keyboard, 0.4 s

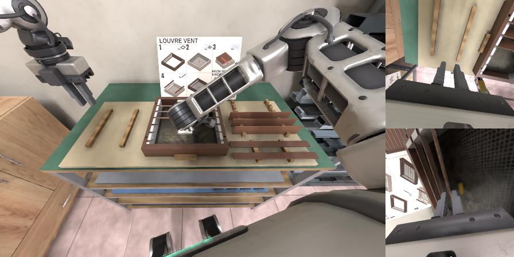R -27 370 385, -1 71 71, 1 71 -71, 12. L -328 242 325, 0 100 0, 100 0 1, 20. Base. Head -17 49. Camera 442, 0 75 66, 100 0 0

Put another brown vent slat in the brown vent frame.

R> d50 r31 s20 k7 z10
